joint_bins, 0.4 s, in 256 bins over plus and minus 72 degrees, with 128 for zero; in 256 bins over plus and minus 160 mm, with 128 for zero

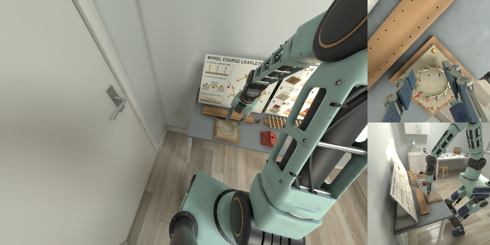R joints -16 28 -3 115 1 38 -153, 456 102 67, 0 -1 -100, -25 -97 1, 53. Torso joints 327. Camera -18 168 649, 48 26 -84, 47 -88 0

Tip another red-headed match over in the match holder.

128 125 128 127 127 133 128 98 128
